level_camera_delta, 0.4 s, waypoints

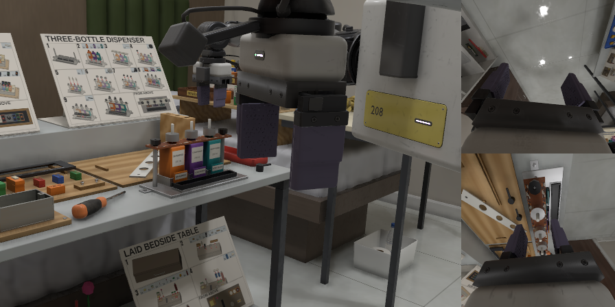R -44 190 1415, 1 100 0, 78 -1 -62, 44. L 49 106 444, 0 100 0, -38 0 93, 94. Base. Camera 400, 1 23 97, 100 -4 0

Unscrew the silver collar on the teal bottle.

R497575497501510501500 L500500500 B500500500
